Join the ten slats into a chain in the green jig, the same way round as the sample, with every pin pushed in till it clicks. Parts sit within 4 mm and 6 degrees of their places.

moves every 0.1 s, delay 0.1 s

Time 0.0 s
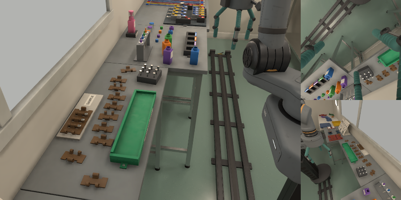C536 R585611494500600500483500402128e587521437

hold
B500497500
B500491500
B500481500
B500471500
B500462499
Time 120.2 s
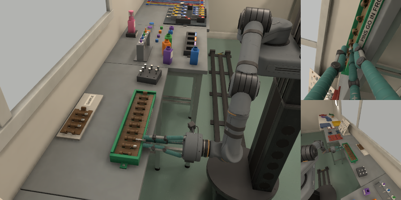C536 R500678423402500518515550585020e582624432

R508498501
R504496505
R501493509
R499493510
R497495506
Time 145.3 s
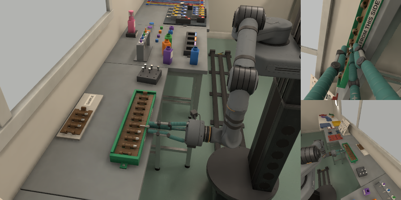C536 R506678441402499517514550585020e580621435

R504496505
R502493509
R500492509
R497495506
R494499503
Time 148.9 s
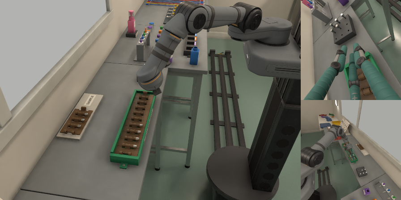C536 R504664506506562578599503490020e537578466

R504496536476522499500
R502496536475521503500
R500496536474520507500
R498497537475519511500
R496498538477519514500
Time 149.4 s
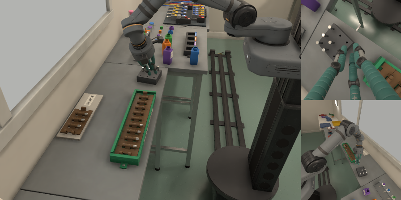C536 R505662526525590534588493454020e531559503

R495500538480518517500
R494502536484517518500
R495503528489513514500
R497503518494508510500
R498502508
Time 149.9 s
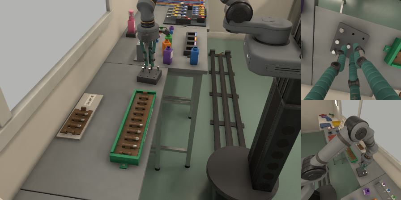C536 R503662545503600501573499431020e540546535

hold
R500500499500500500500
hold
hold
R500504500
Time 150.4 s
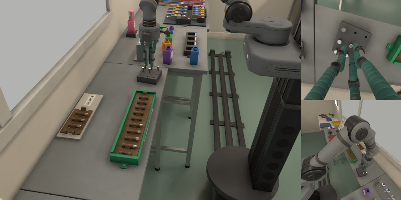C536 R502663546500600500572500430020e541545537

R500508499
R500512499
R500514500
R500512500
R500509500
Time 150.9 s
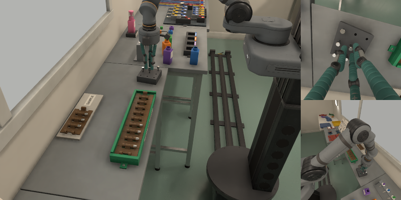C536 R502668546500600500572500430020e539548538

hold
R500501500
hold
R500500500500500500480
hold
hold
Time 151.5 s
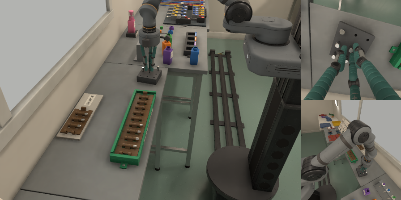C536 R502670546500600500572500430018e538549538

hold
hold
hold
hold
hold
